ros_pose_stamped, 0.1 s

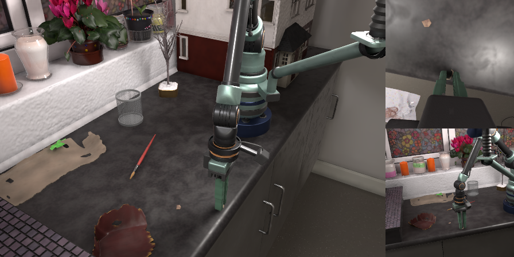R 184 351 15, 0 0 -100, -61 -79 -1, 12. Camera 380 912 584, -19 -83 -53, -98 22 0
pose: {position: {x: 0.1844, y: 0.3512, z: 0.0150}, orientation: {x: -0.947, y: 0.322, z: 0.000, w: 0.003}}
gripper: {position: 0.0118}

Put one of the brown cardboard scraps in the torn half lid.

pose: {position: {x: 0.1932, y: 0.3533, z: 0.0350}, orientation: {x: -0.938, y: 0.347, z: 0.000, w: 0.003}}
gripper: {position: 0.0111}
